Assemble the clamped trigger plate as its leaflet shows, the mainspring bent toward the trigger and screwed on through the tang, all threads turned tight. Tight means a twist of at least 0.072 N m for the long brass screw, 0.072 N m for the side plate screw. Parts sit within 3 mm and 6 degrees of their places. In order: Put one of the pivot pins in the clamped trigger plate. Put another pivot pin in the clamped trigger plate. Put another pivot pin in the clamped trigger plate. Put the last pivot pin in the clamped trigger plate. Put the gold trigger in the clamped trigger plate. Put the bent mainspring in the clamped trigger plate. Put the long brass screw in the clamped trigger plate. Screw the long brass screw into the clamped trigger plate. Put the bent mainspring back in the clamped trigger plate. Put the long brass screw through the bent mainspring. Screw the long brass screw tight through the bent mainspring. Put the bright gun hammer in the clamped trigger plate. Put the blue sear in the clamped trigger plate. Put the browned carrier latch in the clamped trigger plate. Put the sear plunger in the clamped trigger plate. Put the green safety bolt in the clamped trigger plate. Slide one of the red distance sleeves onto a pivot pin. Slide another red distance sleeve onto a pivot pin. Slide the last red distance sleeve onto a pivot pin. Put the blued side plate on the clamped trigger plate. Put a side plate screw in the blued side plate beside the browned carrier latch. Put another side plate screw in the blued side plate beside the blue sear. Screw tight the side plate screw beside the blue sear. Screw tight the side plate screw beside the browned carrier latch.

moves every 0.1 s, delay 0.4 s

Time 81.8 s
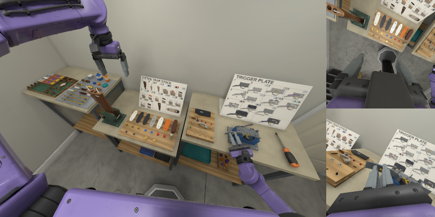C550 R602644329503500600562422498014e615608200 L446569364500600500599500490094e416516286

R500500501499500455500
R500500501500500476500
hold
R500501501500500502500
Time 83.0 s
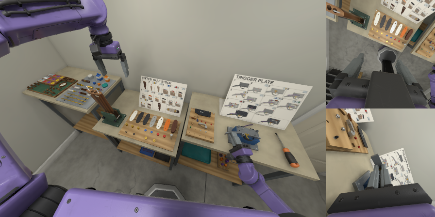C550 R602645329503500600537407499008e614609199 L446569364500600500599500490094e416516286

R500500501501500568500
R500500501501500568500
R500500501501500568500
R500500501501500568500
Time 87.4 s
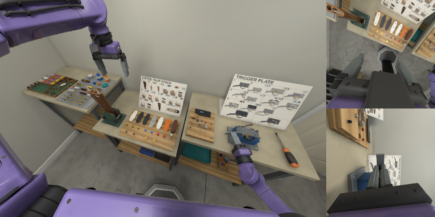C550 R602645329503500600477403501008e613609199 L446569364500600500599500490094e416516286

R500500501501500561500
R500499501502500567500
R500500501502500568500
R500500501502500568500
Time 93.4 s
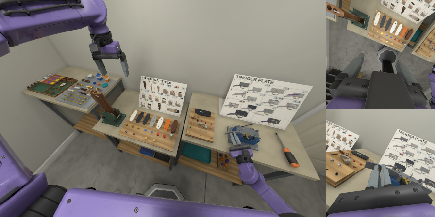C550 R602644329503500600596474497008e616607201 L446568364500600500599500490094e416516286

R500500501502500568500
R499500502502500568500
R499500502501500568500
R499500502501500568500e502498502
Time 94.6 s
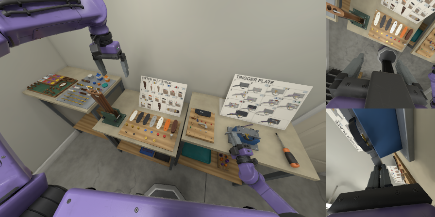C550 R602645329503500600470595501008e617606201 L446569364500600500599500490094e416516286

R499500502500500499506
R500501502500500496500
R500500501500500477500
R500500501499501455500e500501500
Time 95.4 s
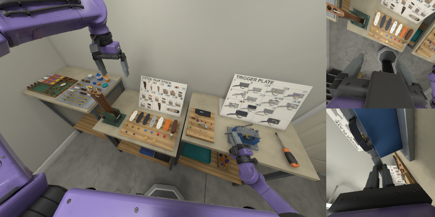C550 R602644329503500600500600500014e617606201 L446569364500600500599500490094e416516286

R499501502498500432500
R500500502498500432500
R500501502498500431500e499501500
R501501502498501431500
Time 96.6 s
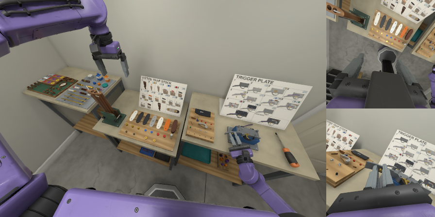C550 R602645329503500600570429498008e615608200 L446569364500600500599500490094e416516286

R501501502500500523500
R501501502501500545500
R501501502501500561500
R501501502501500567500
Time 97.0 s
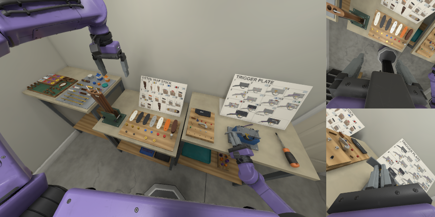C550 R602644329503500600556417498008e616607200 L446569364500600500599500490094e416516286

R501501502501500569500
R500501502501500569500
R500501502501500570500e503498503
R500501502501500570500
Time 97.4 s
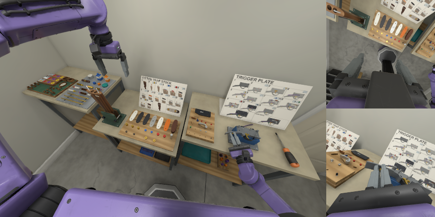C550 R602644329503500600596472497008e616607200 L446569364500600500599500490094e416516286

R499501502501500569500
R499501502502500569500
R499501502502500569500
R499500502502499569500
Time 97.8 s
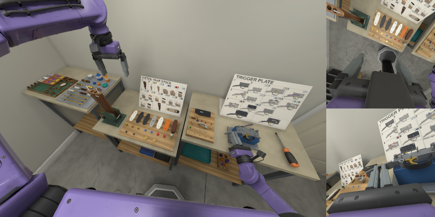C550 R603644329503500600585552497008e616606201 L446569364500600500599500490094e416516286

R499500502501499569500e503497503
R499500502501499566500
R499500502501500547500
hold
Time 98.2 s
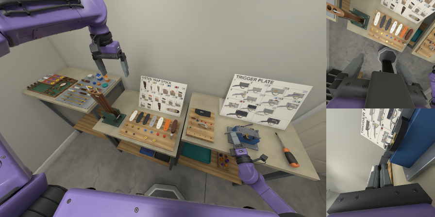C550 R603645329503499600520598500008e616607201 L446569364500600500599500490094e415516286

R499499502
hold
hold
R499499502500499501510
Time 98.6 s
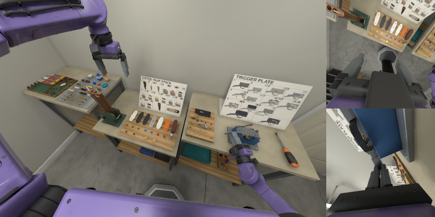C550 R603645329503500600471596501008e616607201 L446569364500600500599500490094e416516286

R499499502500499501506
hold
hold
R499499501500500488500
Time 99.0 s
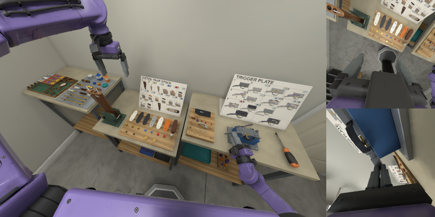C550 R603645329503500600470595501018e616606201 L446569364500600500599500490094e415516286

R499499501500500466500
R499500501499501446500e500501500
R500500501499501436500
R501500501498500433500
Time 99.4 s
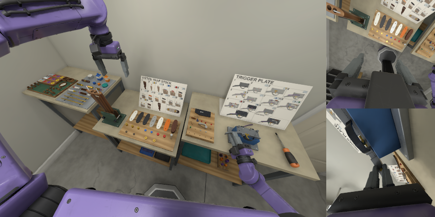C550 R602645329503500600472596501014e617606201 L446569364500600500599500490094e416516286

R501501501498500432500
R500501501498500432500
R499501502499500432500
R499500502499500432500
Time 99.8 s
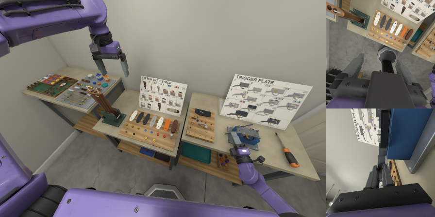C550 R603644329503500600549587499014e617606201 L446569364500600500599500490094e416516286

R500500502498500432500e499502500
R501500502498501431500
R501501502498501431500
R500501501498500432500
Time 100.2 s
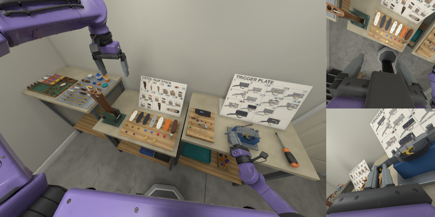C550 R602645329503500600594533498014e616607201 L446569364500600500599500490094e416516286

R500501502498500432500e499501501
R500501502498500432500
R501501502498500432500
R501501502498500432500
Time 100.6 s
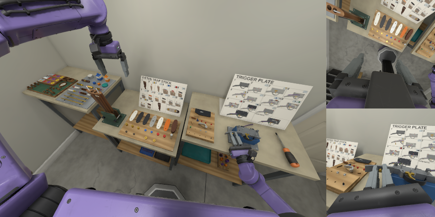C550 R602644329503500600583444498014e615607200 L446568364500600500599500490094e416516286

R501500502499500432500e497504499
R501500501499500444486
R500501501499501465500
hold
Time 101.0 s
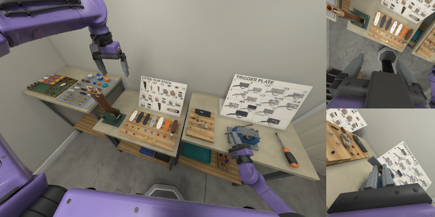C550 R602645329503500600526403499014e615608200 L446569364500600500599500490094e416516286

hold
R500500501500500512500
R500500501501500535500
R500500501501500554500e506495505
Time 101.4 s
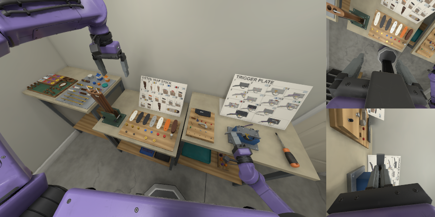C550 R602645329503500600476403501008e614609199 L446569364500600500599500490094e416516286

R500500501502500565500
R500500501502500568500
R501500501502500569500
R500500502502500569500
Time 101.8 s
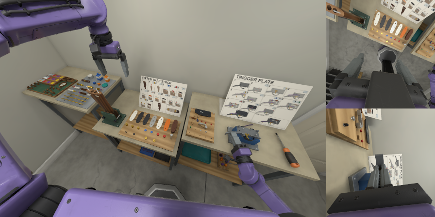C550 R602645329503500600507400500008e614608199 L446569364500600500599500490094e416516286

R500500502502500568500
R500500502502500568500
R500499501502500568500e504497503
R500499501501500568500
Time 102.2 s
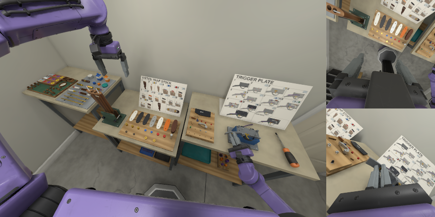C550 R602645329503500600584446497008e615607200 L446569364500600500599500490094e416516286

R500500501501500568500
R500500501502500568500
R500499501502500568500
R499499501502500568500
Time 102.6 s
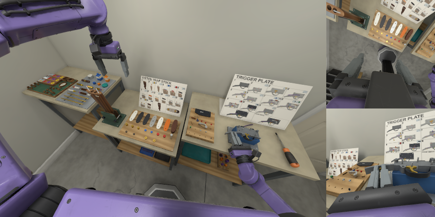C550 R602645329503500600599514497008e616606201 L446569364500600500599500490094e416516286

R500499502502500568500e502498502
R500500501502500568500
R500500501501500568500
R500501501501500556500
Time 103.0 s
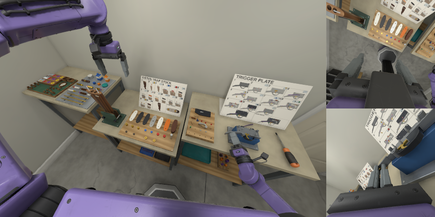C550 R602645329503500600548588499008e616606201 L446568364500600500599500490094e416516286

R499500501500500534500
hold
hold
hold
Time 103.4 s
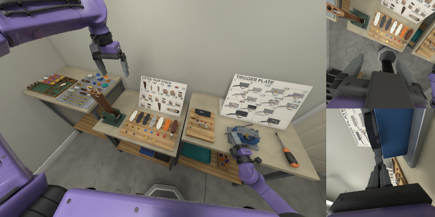C550 R602645329503500600481598501008e617606201 L446569364500600500599500490094e415516286

R500500501501500500510
R500500501501500500506
R500501502500500496500
R500500501499500477500
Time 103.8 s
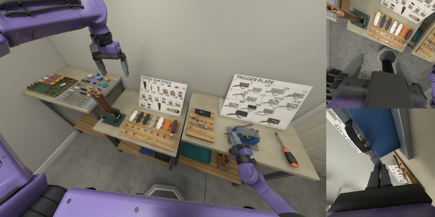C550 R602645329503500600469595501009e617606201 L446569364500600500599500490094e416516286

R500500501498500455500
R501500501499500439500e500501501
R501501501499500433500
R500501501499500431500e501500501
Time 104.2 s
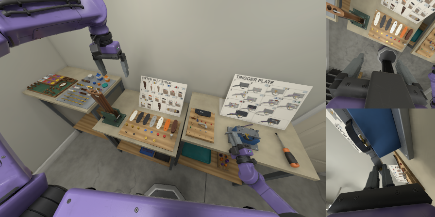C550 R602645329503500600476597501014e617606201 L446569364500600500599500490094e416516286

R500500501498501431500
R499500501498501431500
R499500502498501432500e499501500
R500500502498500432500
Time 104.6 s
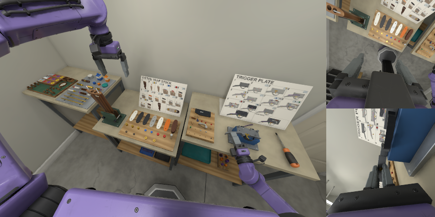C550 R602645329502500600550587499014e617606201 L446569364500600500599500490094e416516286

R500501502498500436486
R501502502499500454500
hold
hold
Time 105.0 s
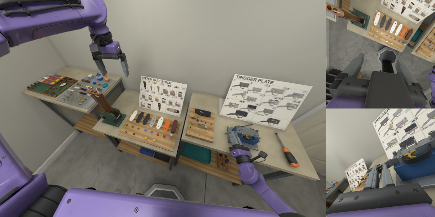C550 R602644329503500600597523497014e616607201 L446569364500600500599500490094e416516286

R500500501500500502500
R500500501500500523500
R500500501501500545500
R500500501501500562500
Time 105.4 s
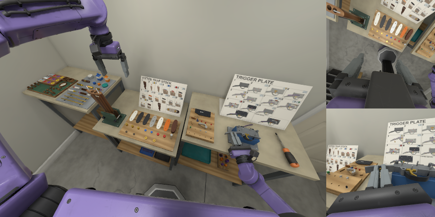C550 R602645329503500600598482497008e616607201 L446569364500600500599500490094e416516286

R500500501502500567500
R499500501502500569500
R499500501502500569500
R499500501501500569500
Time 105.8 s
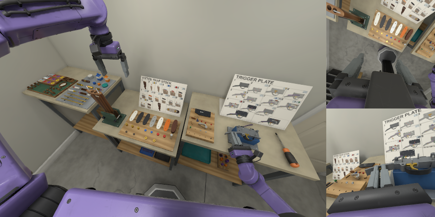C550 R602645329503500600594533497008e616607201 L446569364500600500599500490094e415516286

R500500501501499568500e504497503
R500500501501500568500
R500500501502500564500
R499500501501500546500
